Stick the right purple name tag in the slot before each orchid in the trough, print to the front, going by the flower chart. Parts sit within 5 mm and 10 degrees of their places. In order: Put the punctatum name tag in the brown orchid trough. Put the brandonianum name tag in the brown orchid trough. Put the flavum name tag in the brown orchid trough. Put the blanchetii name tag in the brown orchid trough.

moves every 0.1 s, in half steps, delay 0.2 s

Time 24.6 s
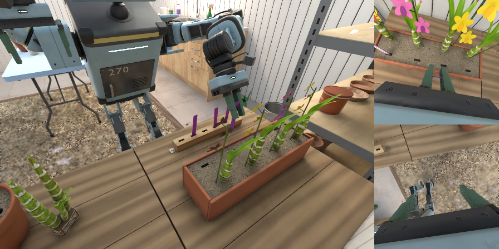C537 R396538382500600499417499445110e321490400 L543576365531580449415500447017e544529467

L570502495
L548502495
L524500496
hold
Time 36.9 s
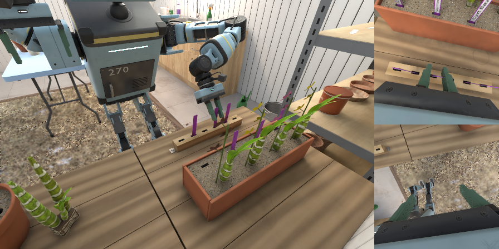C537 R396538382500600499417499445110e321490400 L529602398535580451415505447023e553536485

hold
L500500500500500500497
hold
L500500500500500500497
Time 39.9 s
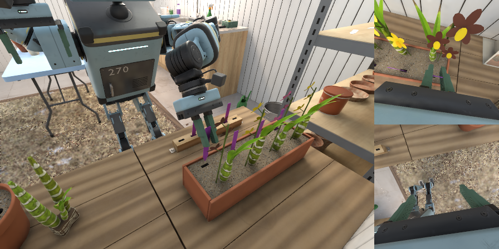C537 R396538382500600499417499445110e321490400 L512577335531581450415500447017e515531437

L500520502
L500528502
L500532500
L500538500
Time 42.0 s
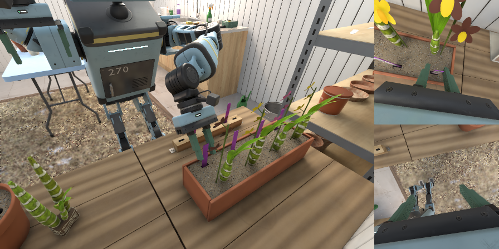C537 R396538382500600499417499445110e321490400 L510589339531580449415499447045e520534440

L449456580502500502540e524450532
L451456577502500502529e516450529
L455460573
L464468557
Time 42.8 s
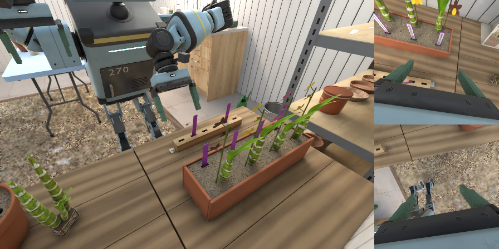C537 R396538382500600499417499445110e321490400 L493574366531580449415499447110e527519451

hold
hold
hold
hold
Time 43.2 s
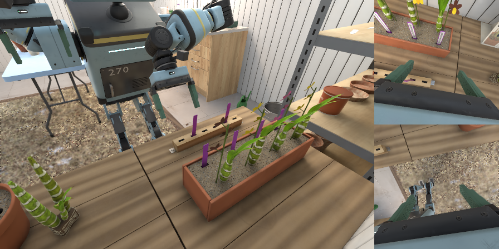C537 R396538382500600499417499445110e321490400 L492574367531580449415499447110e527519451

hold
hold
hold
hold
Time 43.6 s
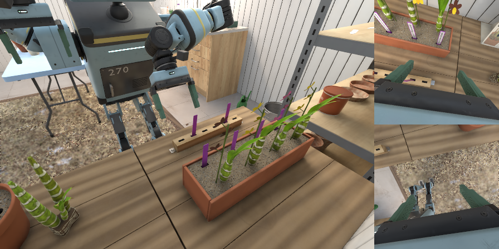C537 R396538382500600499417499445110e321490400 L492574367531580449415499447110e527519451

hold
hold
hold
hold
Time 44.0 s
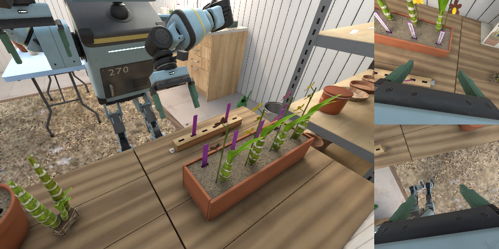C537 R396538382500600499417499445110e321490400 L492574367531580449415499447110e527519451

done
